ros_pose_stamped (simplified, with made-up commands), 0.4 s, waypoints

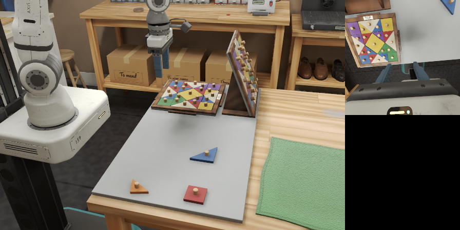R 395 167 1078, 1 1 -100, 2 -100 -1, 60. Base. Camera 752 -755 1504, -29 80 -52, 95 31 -5
pose: {position: {x: 0.3947, y: 0.1667, z: 1.0781}, orientation: {x: -1.000, y: -0.011, z: -0.003, w: 0.003}}
gripper: {position: 0.0596}
base: {forward: 0.0000, left: 0.0000, turn_left: 0.000}

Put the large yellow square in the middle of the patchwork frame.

pose: {position: {x: 0.3866, y: 0.1449, z: 1.0820}, orientation: {x: -1.000, y: -0.014, z: 0.000, w: -0.001}}
